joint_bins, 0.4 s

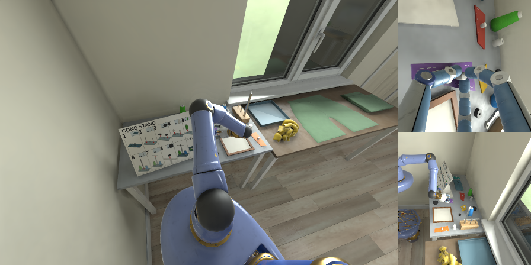R joints -153 -71 131 103 116 87 -84, 452 -375 86, 79 12 -60, 43 -81 40, 9, tips 0 -13 146, 7 5 144, -14 8 146. Torso joints 552. Base. Camera 1 103 823, 52 -40 -76, -62 -79 0

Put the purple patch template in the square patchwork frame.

171 121 129 111 99 153 103 0 128 128 128 128 128 128 128 128 128 127 128 128 128
